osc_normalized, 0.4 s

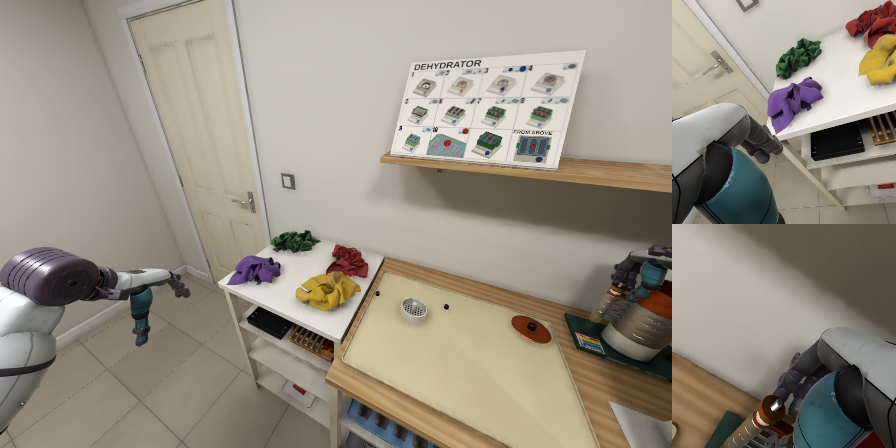R 804 -671 220, 3 -1 -100, 96 -26 3, 32, tips 21 32 153, 34 87 155, 9 82 154. L 418 552 211, 0 0 -100, -98 -18 0, 119, tips 21 14 152, 30 -130 154, 6 -130 154. Base. Camera 135 23 684, 86 22 -47, 25 -97 0

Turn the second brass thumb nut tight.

[0.117, 0.111, 0.006, 0.000, 0.000, 0.000, 0.48, 0.000, 0.000, 0.000, -0.001, -0.001, -0.002, 0.001, 0.017, 0.007, 0.000, 0.000, 0.000, 0.000, 0.000, 0.000, -1.00, 0.000, 0.000, 0.000, 0.000, 0.000, 0.000, 0.000, 0.000, 0.000, -0.001, -0.001, -0.001]
